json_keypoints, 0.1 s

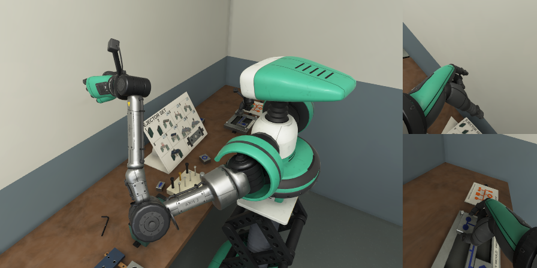R 410 -670 927, 42 -2 -91, -1 -100 2, 32, tips 16 14 124, 15 77 125, 6 45 63, -10 43 56, -22 41 51. L 494 269 1479, 65 -73 -21, -71 -68 18, 72, tips 15 12 123, 16 -106 124, 6 -43 75, -10 -40 66, -21 -39 60. Base. Camera -153 745 1789, 43 -70 -57, -85 -52 0
{"right": {"points": [359.9, -667.8, 1035.3, 410.7, -644.5, 926.0, 410.1, -696.3, 927.0], "thumb": [15.6, 14.0, 124.5], "index": [15.1, 77.0, 125.3], "middle": [6.4, 44.7, 62.7], "ring": [-9.7, 42.6, 55.9], "little": [-21.8, 41.5, 51.0]}, "left": {"points": [416.1, 356.0, 1504.8, 461.8, 237.2, 1487.5, 526.5, 299.9, 1470.7], "thumb": [15.1, 12.3, 123.0], "index": [15.5, -105.5, 123.8], "middle": [6.3, -43.4, 74.8], "ring": [-10.1, -39.7, 66.1], "little": [-21.1, -38.8, 59.8]}, "base": [0.0, 0.0, 0.000]}

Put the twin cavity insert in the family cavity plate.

{"right": {"points": [359.8, -665.3, 1035.4, 410.5, -649.7, 926.2, 410.0, -686.5, 927.0], "thumb": [18.3, 38.2, 120.2], "index": [17.9, 52.5, 119.4], "middle": [6.5, 44.8, 62.7], "ring": [-9.8, 42.8, 55.6], "little": [-21.5, 41.5, 51.0]}, "left": {"points": [415.6, 356.6, 1504.8, 461.4, 237.9, 1487.6, 525.9, 300.4, 1470.7], "thumb": [15.0, 12.0, 123.1], "index": [15.7, -105.6, 124.2], "middle": [6.3, -43.4, 74.7], "ring": [-10.2, -39.8, 66.0], "little": [-20.7, -38.7, 59.7]}, "base": [0.0, -0.1, 0.000]}
